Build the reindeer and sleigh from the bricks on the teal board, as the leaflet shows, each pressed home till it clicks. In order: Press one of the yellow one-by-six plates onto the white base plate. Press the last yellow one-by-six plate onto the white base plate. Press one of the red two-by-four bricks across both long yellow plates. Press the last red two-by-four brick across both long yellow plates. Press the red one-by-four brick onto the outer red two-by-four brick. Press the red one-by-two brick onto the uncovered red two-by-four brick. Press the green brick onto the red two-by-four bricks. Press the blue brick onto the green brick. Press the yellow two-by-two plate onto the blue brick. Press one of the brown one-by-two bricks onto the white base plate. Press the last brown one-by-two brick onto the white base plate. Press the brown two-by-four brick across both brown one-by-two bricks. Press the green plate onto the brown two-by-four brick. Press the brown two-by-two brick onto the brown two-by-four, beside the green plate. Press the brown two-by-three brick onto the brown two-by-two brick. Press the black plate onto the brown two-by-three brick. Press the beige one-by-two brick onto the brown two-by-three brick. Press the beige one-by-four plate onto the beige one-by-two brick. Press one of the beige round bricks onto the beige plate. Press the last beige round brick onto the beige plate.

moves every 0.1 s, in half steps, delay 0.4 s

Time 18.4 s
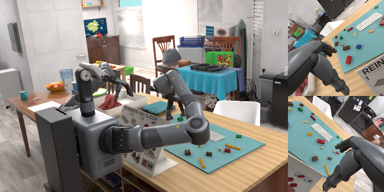C518 R532651613500600500578500563096t517487622i529606624m506607625r482607621e543631518 L457648701500600500422500437096t517513622i529394623m506393625r482393621e369659674

hold
R500496500 L500496500
R500484500e500484500 L500484500e500484500
R500470500e500468500 L500470500e500468500
R500456498e500460500 L500458498e500458500
R498448498e500456502 L498448498e502454502
R498450500e500456502 L500448500e502454502
R500458500e500458500 L500458500e500458500
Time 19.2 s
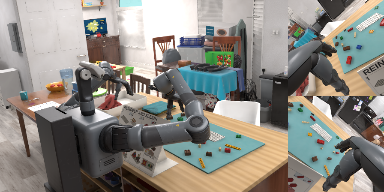C518 R532648613499600500578500563096t517487622i529606624m506607625r482607621e543630518 L457646701500600500422500437096t517513622i529394623m506393625r482393621e369657674

R502460500e500458500 L500460500e500460500
R500462500e500460500 L500460500e500460500
R500462500e500460500 L500462500e500460500
R500462500e500462500 L500462500e500462500
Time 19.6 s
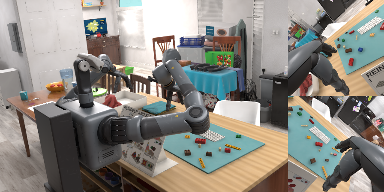C518 R532637613500600500578500563096t517487622i529606624m506607625r482607621e543620518 L457635701500600500422500437096t517513622i529394623m506393625r482393621e370647674

R500460500e500462500 L500462500e500462500
R500464500e500464500 L500464500e500464500
R500474500e500468498 L500474500e496470498
R500488500e500480496 L500488500e496484496
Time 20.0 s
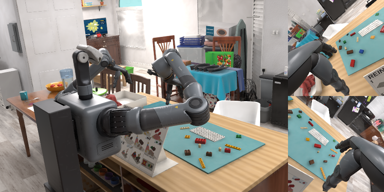C518 R532628613500600500578500563096t517487622i529606624m506607625r482607621e543609518 L457625701500600500422500437096t517513622i529394623m506393625r482393621e370636674

hold
hold
hold
hold
